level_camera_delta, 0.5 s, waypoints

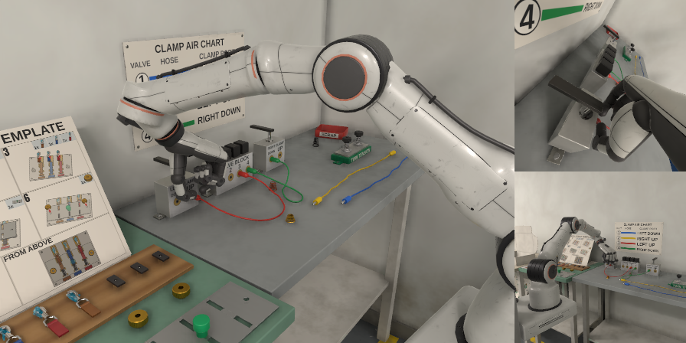R -142 442 923, 0 100 1, 69 -1 73, 4, tips 20 49 153, 25 86 156, 9 63 92, -14 59 82, -32 59 74. Base. Camera 479, 0 38 93, 100 0 0

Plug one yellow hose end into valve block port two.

R639441476500446499507t504495502i499504501m500499513r500498511l502497510
